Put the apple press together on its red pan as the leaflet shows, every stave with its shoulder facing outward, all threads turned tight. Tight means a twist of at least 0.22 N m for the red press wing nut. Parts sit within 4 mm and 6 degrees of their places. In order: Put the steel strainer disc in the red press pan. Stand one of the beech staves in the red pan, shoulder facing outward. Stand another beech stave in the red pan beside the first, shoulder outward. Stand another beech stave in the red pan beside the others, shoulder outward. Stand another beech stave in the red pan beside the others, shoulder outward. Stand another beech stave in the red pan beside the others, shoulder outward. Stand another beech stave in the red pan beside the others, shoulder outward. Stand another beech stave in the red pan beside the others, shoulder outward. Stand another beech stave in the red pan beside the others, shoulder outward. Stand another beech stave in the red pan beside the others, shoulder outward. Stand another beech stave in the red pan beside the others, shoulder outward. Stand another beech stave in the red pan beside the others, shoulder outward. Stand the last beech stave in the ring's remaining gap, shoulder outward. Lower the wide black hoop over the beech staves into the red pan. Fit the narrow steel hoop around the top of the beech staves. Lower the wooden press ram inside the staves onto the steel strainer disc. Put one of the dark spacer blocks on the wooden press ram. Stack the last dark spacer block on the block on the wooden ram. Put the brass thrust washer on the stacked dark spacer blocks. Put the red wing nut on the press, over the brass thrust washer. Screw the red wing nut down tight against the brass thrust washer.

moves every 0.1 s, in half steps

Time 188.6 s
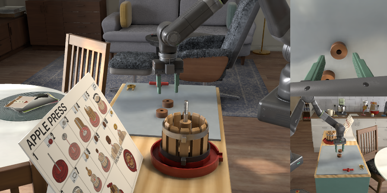C521 R519625579501600500599499515056e583499571

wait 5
R504498499
hold
hold
hold
R502512500500502500500
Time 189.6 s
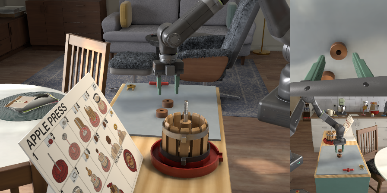C521 R520625579500600500599499515056e582499571

R504526499
R504536499
R502538502498500502500
R502536502
R502528502
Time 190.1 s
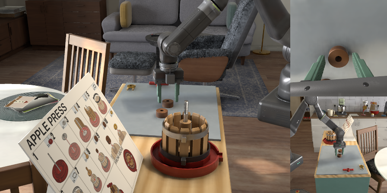C521 R520635579500600500599500514056e577503571

R504514499
hold
R502498500
hold
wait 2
R502498502500500500460
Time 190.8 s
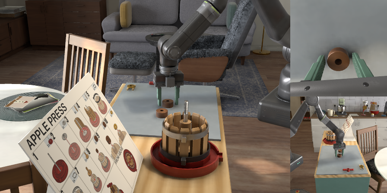C521 R520637578500600500599500514056e576504570

R502498502500500500460
R502498500500500500460
R502498500500500500460
R502498500500500500490
R502498502500500500490
R502490502500500502490
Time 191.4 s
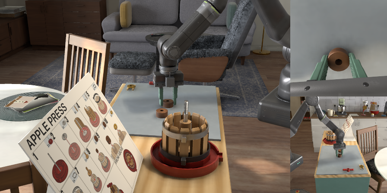C521 R520637578500600500599500514041e576504570

R502478500
R504460489500498500500
R505446469500494498500
R505440444501490496500
R505442424501488496500
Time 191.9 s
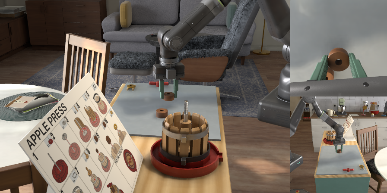C521 R520626572501600500598499518041e583499568

R505446412499486496500
R507450408499486496500
R504452406500486498500
R504452404500486498500
R504450404498486498500
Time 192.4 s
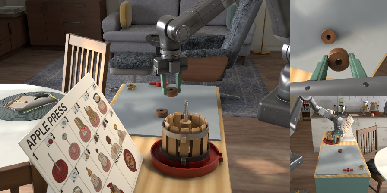C521 R521612547504600501595496531041e590496557

R504450406498488498500
R507450408498488500500
R507450410498488500500
R509448409498488500500
R509450407498488500500
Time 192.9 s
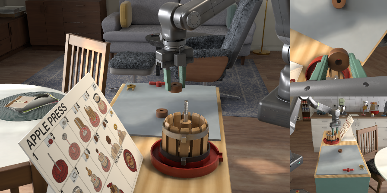C521 R522599521504600501591496542041e596495549

R509452407498488502500
R511454407498486502500
R512458405498486502500
R512466401498486502500
R512478403498486502500
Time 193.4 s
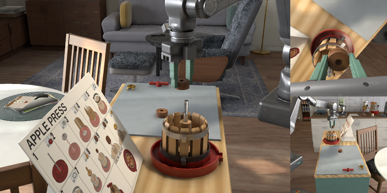C521 R525587495502600500585499553041e599497539

R511492411498486502500
R509504436498490502500
R505516469
R501516494500498500500
R500510502
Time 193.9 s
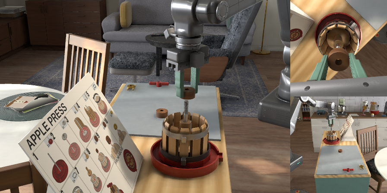C521 R526589480501600500581499559041e599502531

hold
hold
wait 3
R501498504
R499498504
hold
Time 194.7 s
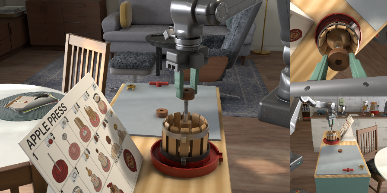C521 R526589481501600500580499559041e598502531

hold
hold
R502502502498500500500
R500506502
R500510502
R500514502
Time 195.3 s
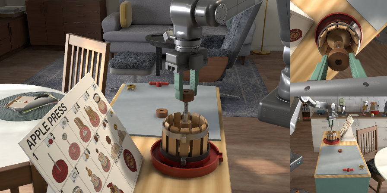C521 R526591481500600499580500559041e598502531

R502516502
R503522504
R501536504
R500548502
R500552502
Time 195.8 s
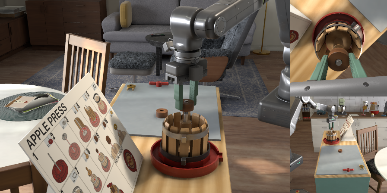C521 R526599481501600500580500559041e596504529

R502546502
R502532502
R500518502
R500506502
hold
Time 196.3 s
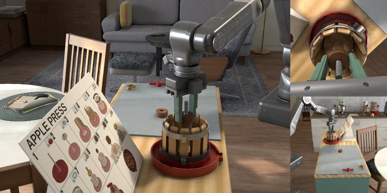C521 R526607481501600500580500559041e595507527

hold
R500498502500500502515
hold
hold
R502498502
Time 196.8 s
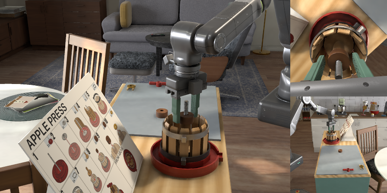C521 R526607481500600500580500559056e595507527

hold
hold
R500496502
R500484502
R500472502
R499462506
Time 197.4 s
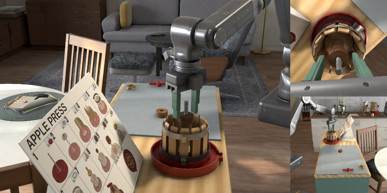C521 R526603481500600500580500559056e596506528

R492462515498502500500
R475474547498504502500
R461492580498506502500
R462510598
R470520600500504500500
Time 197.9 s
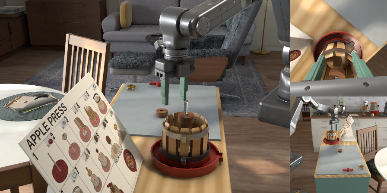C521 R518601498499600498582502557056e594502536

R482528600502504498500
R491532601
R495536602502502498500
R497536602502502498500
R493534603502502500500
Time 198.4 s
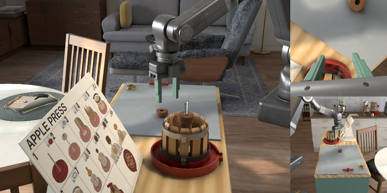C521 R515610525501600499584500555056e589500547

R491532601502504500500
R491532601502504500500
R490534599502504502500
R495536592
R499538577500502502500
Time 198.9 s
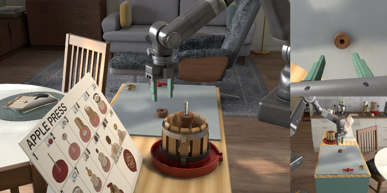C521 R513620551500600500585500552056e583501557

R499536545
R503530516
R502516502
hold
hold
hold
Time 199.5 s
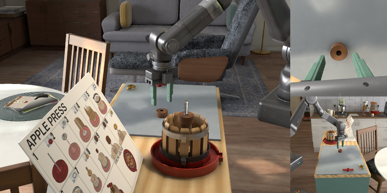C521 R513625555500600500586500552056e580503559

hold
R504498499
hold
hold
R502498500
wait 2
R502512502
R502526502
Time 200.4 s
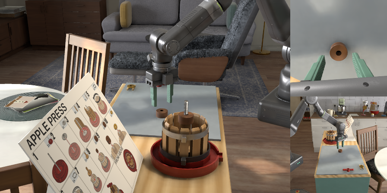C521 R513627555500600500586500552056e580503559

R502536500
R504538499
R504536499
R502528502
R502514502
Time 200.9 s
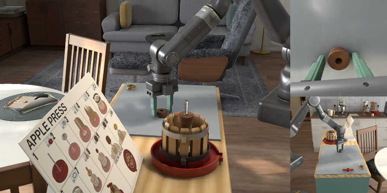C521 R513636555500600500586500552056e575508557

hold
R502498500
hold
R502498500500502500460
R502498502500502500460
R502498502500500500460
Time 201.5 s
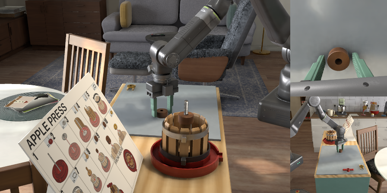C521 R513637555500600500586500551056e574508557

hold
hold
R502498500498500500490
R502496500498500500490
R502484502500500500490
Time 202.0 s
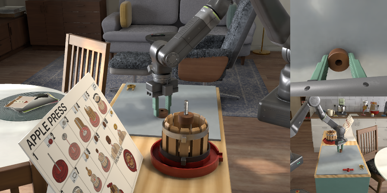C521 R513636555500600500586500551040e574508558

R502468498
R505448479
R509432458500498498500
R513428435502496498500
R515432418502496498500
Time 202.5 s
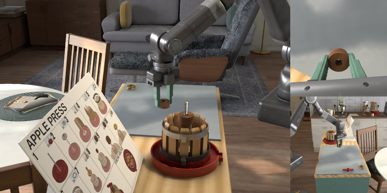C521 R514623546501600500585499552040e582502555

R516438412500496498500
R515440410500496498500
R517438410500496498500
R517436410
R516436414498498500500
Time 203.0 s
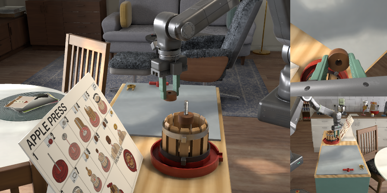C521 R518606522502600501583497555040e591498547

R516436414
R518436414498496500500
R520440412498496502500
R521446409498496502500
R521456407
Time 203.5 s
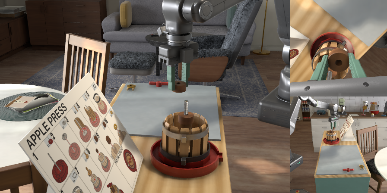C521 R523590498501600500582499558040e598498540

R519474410500496502500
R519492418
R512510449
R505520483
R500516502
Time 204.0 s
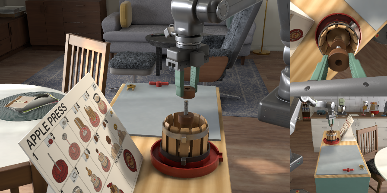C521 R526589480500600501581499559040e599502531

hold
hold
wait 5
R500502502500498500500
R498508502
R499512504
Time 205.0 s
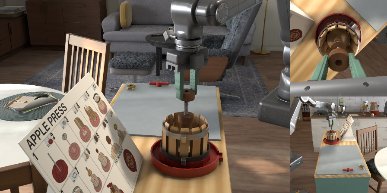C521 R526590481500600500580500560040e598502531

R501514504
R502516502
R502522502
R500536502
R500544502
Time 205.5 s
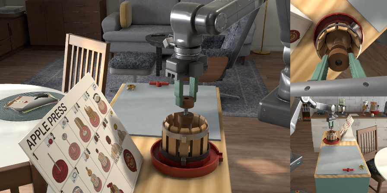C521 R526597481500600501580500560040e597504530

R500534502
R502516502
R502506502
hold
hold
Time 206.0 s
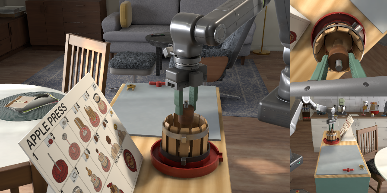C521 R526602481500600500580500560040e596505528

hold
R500498502500500500516
hold
hold
hold
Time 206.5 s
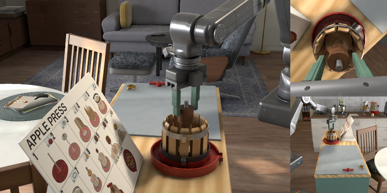C521 R526602481500600500580500560056e596505528

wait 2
R502492502
R502478502
R501466504
R499458506
R491464528
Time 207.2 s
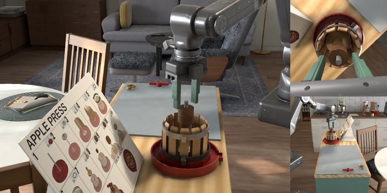C521 R526596481500600500580500560056e597503530

R476478563500502498500
R466492589501504496500
R462502598501504494500
R462508600501502494500
R462512602501502496500
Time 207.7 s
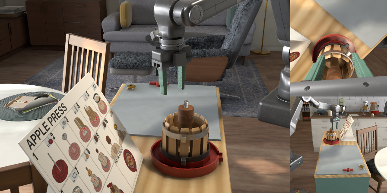C521 R517594503504600501582496558056e592501540

R466512601501502496500
R466514599499502496500
R466518599499502496500
R468520601502502498500
R470520600502502498500
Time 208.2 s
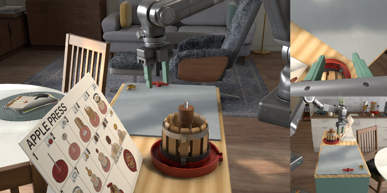C521 R507599530508600501582493556056e585502551

R472518600502502498500
R472520600
R475520602502502498500
R475522602
R475520602
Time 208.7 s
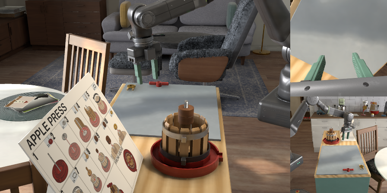C521 R499605557510599501583491555056e577505562

R477520601500502500500
R478520601
R478520601500502502500
R479520603
R479518603501502504500
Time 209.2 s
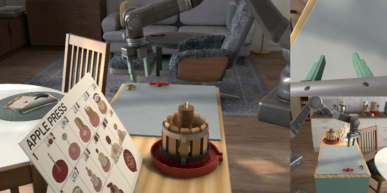C521 R492610585510599500584491554056e569510575

R478520601501502504500
R478520601501502506500
R480522601501502506500
R480520601499502506500
R478522601499502508500
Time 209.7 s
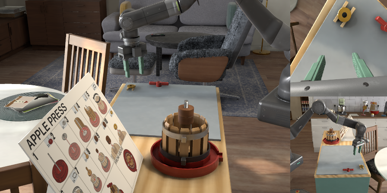C521 R486617612506600500585495552056e563518589

R480526597501502508500
R482530586501500508500
R488530561501500506500
R495528529
R501520506
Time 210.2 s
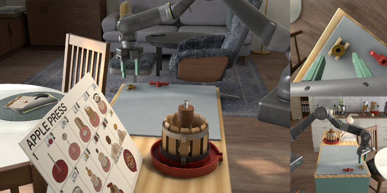C521 R482625631501600500586499551056e559526599

R502508500500500502500
hold
hold
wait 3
R504498497
hold
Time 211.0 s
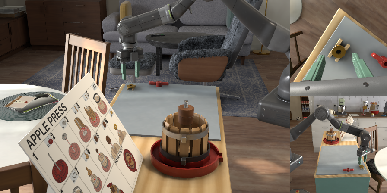C521 R482626631500600500586500551056e558526599

hold
hold
R504508499500500500492
R504520499
R504532499
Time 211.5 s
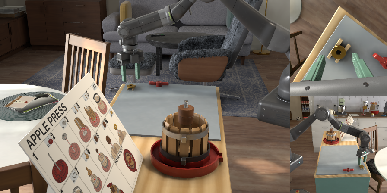C521 R482629631500600500586500551056e558527599

R502536502
R502530502
R502522502
R504512499
hold
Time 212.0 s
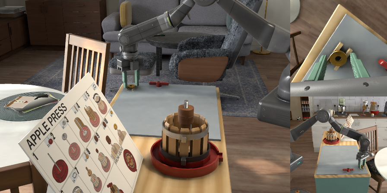C521 R482636631500600500586500551048e556531599

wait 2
R502498502500500500460
R502498502500500500460
R502498500500500500460
hold
R502498500500500500460
hold
R502496502
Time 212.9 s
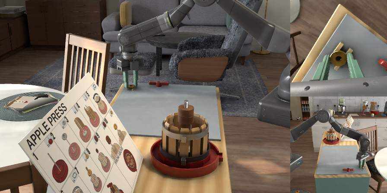C521 R482636631501600500586499551035e556531599

R502482502
R503468495
R512456474500496498500
R518452448499490496500
R524450423499486494500
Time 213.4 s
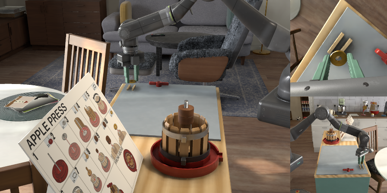C521 R483628625502600500584498554035e559525596

R527456406498484490500
R527462398498482490500
R527464398499482492500
R527464398499482494500
R529466396499482494500
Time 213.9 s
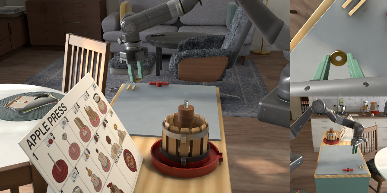C521 R490617599509600501574493567035e565515581

R529466396499482496500
R527466396498484498500
R527466398498484498500
R527466398498484498500
R529464398498486498500
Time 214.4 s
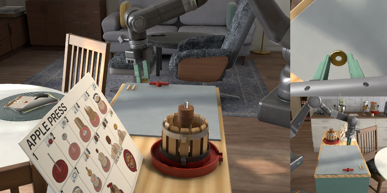C521 R497609570511599501562492578035e573507567

R529464398498486500500
R532464399498484500500
R534464399498484500500
R534464401498486500500
R536466401498486500500
